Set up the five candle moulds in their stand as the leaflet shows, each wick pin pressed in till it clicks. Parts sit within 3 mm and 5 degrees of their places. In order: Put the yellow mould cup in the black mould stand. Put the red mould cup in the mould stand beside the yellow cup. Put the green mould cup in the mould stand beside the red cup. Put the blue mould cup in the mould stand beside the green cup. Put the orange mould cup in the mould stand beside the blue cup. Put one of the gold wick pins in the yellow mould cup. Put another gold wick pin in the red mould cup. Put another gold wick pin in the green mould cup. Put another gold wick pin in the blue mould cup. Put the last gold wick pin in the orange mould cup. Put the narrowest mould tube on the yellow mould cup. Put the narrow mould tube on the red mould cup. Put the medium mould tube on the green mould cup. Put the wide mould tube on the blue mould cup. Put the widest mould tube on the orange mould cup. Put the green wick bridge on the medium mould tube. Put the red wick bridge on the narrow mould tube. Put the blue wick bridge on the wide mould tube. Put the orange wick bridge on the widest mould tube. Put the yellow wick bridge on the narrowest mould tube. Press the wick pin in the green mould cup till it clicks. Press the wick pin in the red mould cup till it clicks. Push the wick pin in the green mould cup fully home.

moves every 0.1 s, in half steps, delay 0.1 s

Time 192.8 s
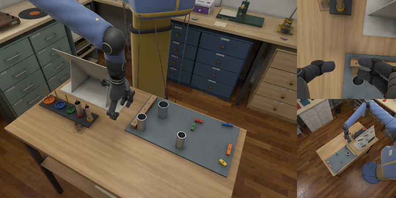C544 R479677415500600504545497589050t500463660i515535661m485535660e390546455

R601500468e586508447
R601502470e587514454
R599500467496500499500e587510458
R599502467e590510460
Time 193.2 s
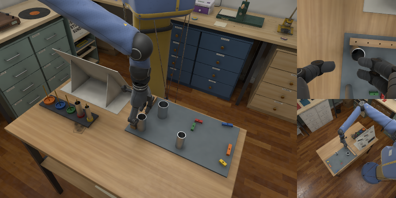C544 R501677407500600503545498589050t500463660i515535661m485535660e410547443

R599502467e592508464
R599504469
R599500469
R595500471496500499500
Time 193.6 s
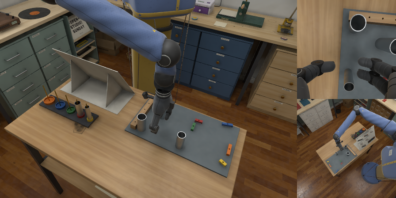C544 R523679399500600502545499589050t500463660i515535661m485535660e431549435

R589502472
R563508481
R538514489
R516510498
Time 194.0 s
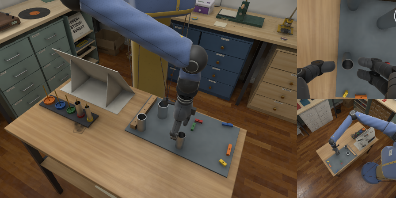C544 R542680393500600501545499589050t500463660i515535661m485535660e449552431

R504502503
hold
hold
R504514503
